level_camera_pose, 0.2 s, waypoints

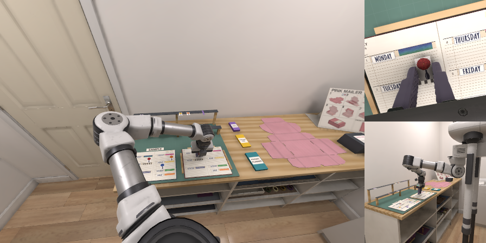R 101 598 435, -1 98 20, 100 -1 9, 22. Base. Camera 1477, 0 63 78, 100 0 0
R525649359499598520600499509022 B500500500

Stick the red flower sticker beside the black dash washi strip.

R525651359499598520600499509020
